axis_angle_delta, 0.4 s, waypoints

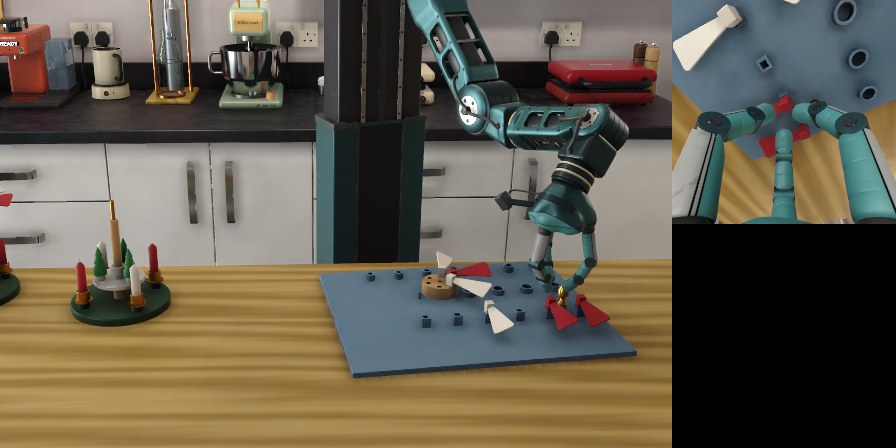R 586 -20 78, -2 0 -100, -26 97 0, 22, tips 0 -19 153, 16 9 152, -17 10 153. Base. Camera 1500 -803 600, -86 38 -35, 40 92 1

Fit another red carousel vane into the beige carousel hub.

position: 0.0 0.0 -2.9; rotation: 0.06 0.99 -0.13 3.4; gripper: 2.1; thumb: 0.0 0.1 0.0; index: 0.0 0.0 0.0; middle: 0.0 -0.1 0.0
base: 0.0 0.0 0.0
